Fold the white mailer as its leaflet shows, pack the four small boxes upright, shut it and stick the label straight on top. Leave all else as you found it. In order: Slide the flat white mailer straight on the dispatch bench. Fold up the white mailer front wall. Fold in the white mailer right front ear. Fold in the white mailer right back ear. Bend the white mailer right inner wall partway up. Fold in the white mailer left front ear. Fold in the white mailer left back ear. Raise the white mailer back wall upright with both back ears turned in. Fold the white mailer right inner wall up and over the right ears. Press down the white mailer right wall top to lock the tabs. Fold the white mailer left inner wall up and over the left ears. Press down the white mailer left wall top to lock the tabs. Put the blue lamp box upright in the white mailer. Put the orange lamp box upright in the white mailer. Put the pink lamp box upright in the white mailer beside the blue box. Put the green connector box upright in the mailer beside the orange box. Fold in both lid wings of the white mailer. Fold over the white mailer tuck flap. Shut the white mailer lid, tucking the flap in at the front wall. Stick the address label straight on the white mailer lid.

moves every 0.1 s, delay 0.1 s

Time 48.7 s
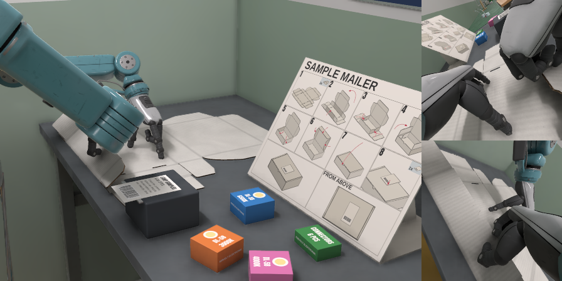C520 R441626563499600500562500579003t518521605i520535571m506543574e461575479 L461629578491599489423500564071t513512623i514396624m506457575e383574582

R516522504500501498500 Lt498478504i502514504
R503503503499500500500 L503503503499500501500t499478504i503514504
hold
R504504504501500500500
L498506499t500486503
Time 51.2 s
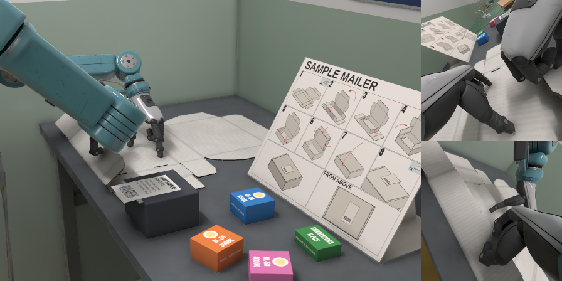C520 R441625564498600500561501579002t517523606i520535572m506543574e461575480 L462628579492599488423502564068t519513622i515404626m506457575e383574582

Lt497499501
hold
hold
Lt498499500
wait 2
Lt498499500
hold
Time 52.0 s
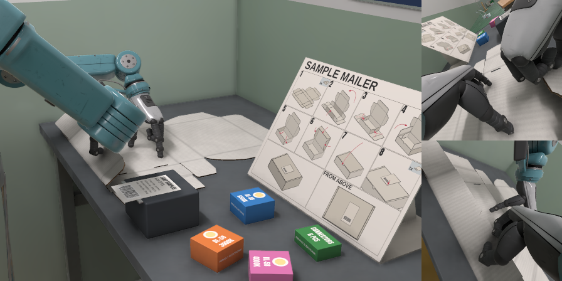C520 R441625564498600500561501579002t517523606i520535572m506543574e461575480 L462628579492599488423502564067t516512623i515404626m506457575e383574582

Lt498499500i501502500
hold
Lt498499500i501503501
hold
Lt497499500
Lt498498500i501503501
hold
Lt499498500
R503504498 L499507500t499497500
R505499489503500496500 L499514500t500496500i501502500
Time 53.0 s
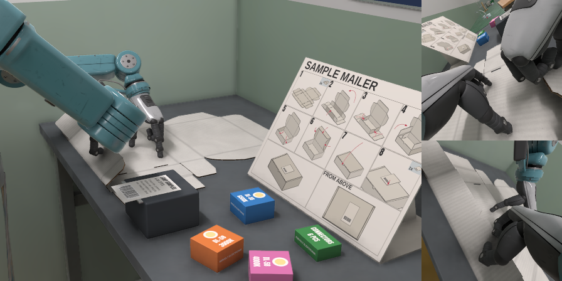C520 R441625564498600500561501579002t517523606i520535572m506543574e461575480 L462628579492599488423502564066t515511622i516404626m506457575e383574582

R505494478505500494500 L498520500
R501492465505500495500e511501468 L497521500i499501500
R497494459504500496500e511501465
R496500461503500498500 Lt497495501i498502500
R496506466502500499500 Li498501500
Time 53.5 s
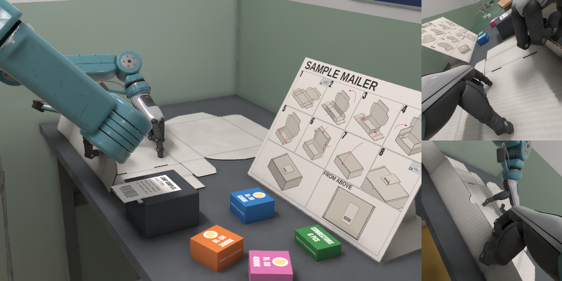C520 R441620550506599509560489579001t517523606i520535571m506544574e465575468 L463628579493599488424502564067t517512622i517404626m506457575e384573582

R497509468501500498500 Li497501500
R501511465500500498500 Lt496495501i497502500
R511512456 Li497501500
R518513452e510487451 L497521500
R515510469e508488467
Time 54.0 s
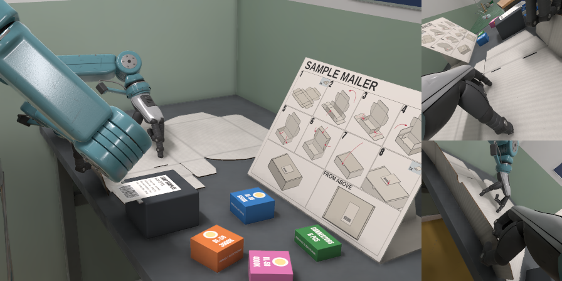C520 R441622531509599511560486579001t517523606i520535570m506543574e467576451 L463628579493599488424502565067t516512622i516405626m506457575e384573582

R506503490 Lt496494501
R501501500500500500500
Li497500500
Lt495494501
Li497499499
R502501501 Lt495494500
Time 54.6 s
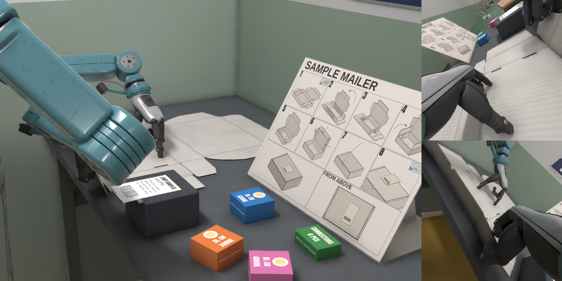C520 R444623526509599511560486579001t517523606i520535572m506543574e469573443 L463628579493599488424503565066t516512622i516405627m506457575e384573582

Li497498499
Lt495494501
Lt495493501
hold
Li497499499
hold
Lt494493501i496500500
hold
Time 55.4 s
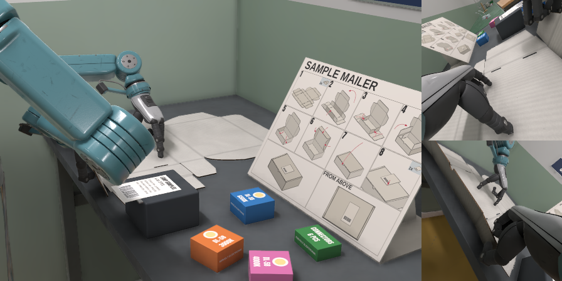C520 R444623526509599511560486579001t517523606i520535573m506543574e469573443 L463628579493599488424502565067t516512622i516404625m506457575e384573582

Li496501500
Li497501500
Lt494494501
Lt494494500
hold
Li497500499
hold
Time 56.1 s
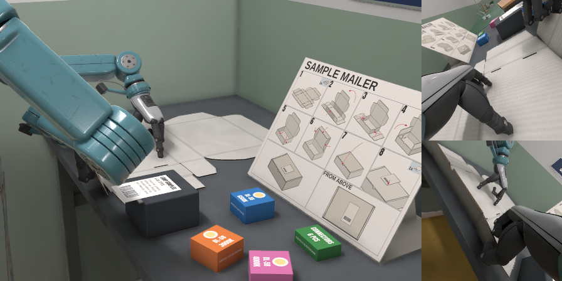C520 R444623526509599511560485579001t517523606i520535573m506543574e469573443 L463628579493599488424503565067t515513622i515405626m506457575e384573582

hold
R503501502t500502500i501500503 Li497500500
R512497503501500500500t501506499i498529536
R521493505t500499500i492549536 Li497501501
R525491508500498500500t499493500i493543524
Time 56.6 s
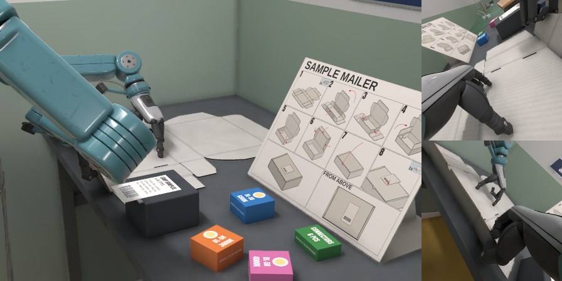C520 R446621527509599513560484579001t517527606i522541588m506543574e470572442 L463628579493599488424502565067t515512622i515404626m506457575e384573582

R527498513498496501500t498487504i491543512 Li498502500
R525494521497490502500t499483512i498517511e517480509 Li498500499
R523492528496485502500t497478516i500507515 Li497499499
R518494537496482503500t498483513i502497511 Li497498499
R511498543496482503500t498494506i501497505
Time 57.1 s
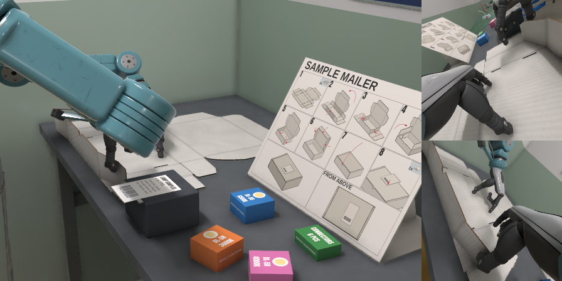C520 R457617536505599509546490588052t515501621i514592623m506543574e478563445 L463628579493599488424502565067t515512622i515404626m506457575e384573582

R503502545496484502500t500502502i500499502
R495505545496486502500t502505501i500501501e501492545
R486508541495492502500t503505500e495497546
R481510535496499502500t504505500e489505543
R478510527498507501500t503505500
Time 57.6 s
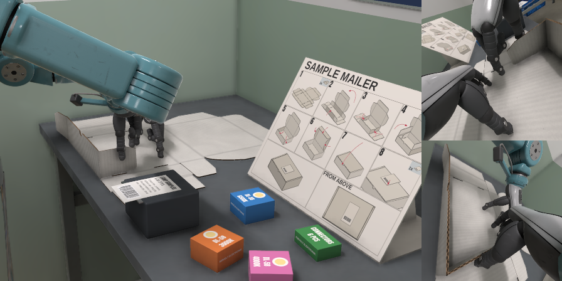C520 R454618558500600501525499597052t514500624i515591626m506543574e479558466 L463628579493599488424502565067t515512622i515404626m506457575e384573582

R478510519499514500500t502504500
R478510510500518500500 Li498499500
R480511504500518500500
R483510498500515500500 Li498498499
R488506496500513500500
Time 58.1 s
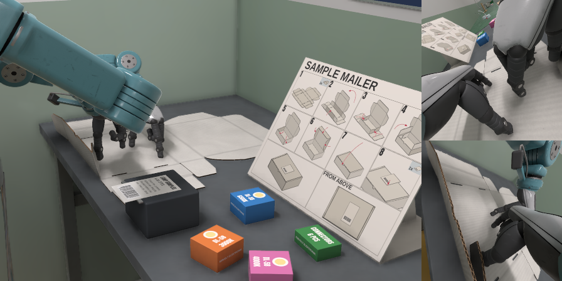C520 R442623564500600500549500587047t516505624i515591626m506543574e469567480 L463628579493599488424502565067t515512622i516404626m506457575e384573582

R503490497500515501500t501499500 Li497497499
R516474499500516501500t503497500e504492505
R522467500500514500500t502496500
R520471499500510500500t500497500
R517474498499508500500t499498500 Li498498499
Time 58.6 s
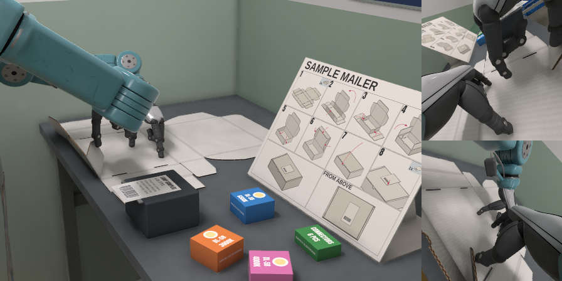C520 R445613563500600500569500572048t516504624i515591626m506543574e468567482 L463628579493599488424502564067t515512622i515403626m506457575e384573582

R516476498499507500500 Li498497499
R511485499500505500500
Li498497499
hold
hold
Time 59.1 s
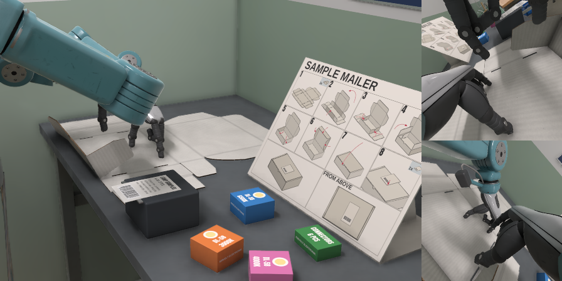C520 R450604561500600501575500566049t516503624i515591626m506543574e470564482 L463628579493599488424502564067t515512622i515403626m506457575e384573582

Li499496499
hold
R503503502 Li499496498
R503504502
hold
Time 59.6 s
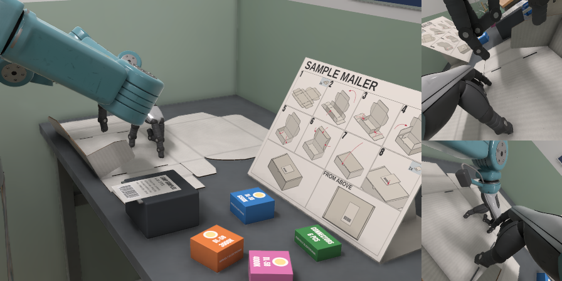C520 R450604562500600501575500566049t516503624i515591626m506543574e470564483 L463628579493599488423502564067t516512622i516403625m506457575e384573582

Li498497499
Lt493494501i498498500
Li498499500
Li498500501
Li498500500
Li499501500
R507502497499503501500t500503497i500496495 L495513500t493494500
